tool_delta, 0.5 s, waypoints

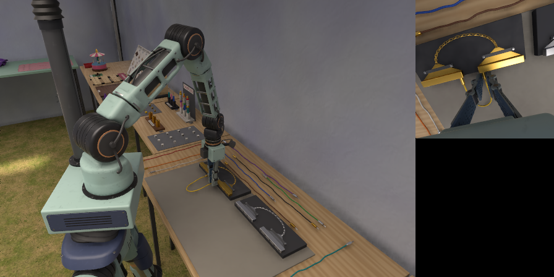R 14 748 1020, 0 100 0, 46 0 -89, 13. Base. Camera 791, -1 47 88, 100 1 0

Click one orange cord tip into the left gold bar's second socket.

R498496483500500496501
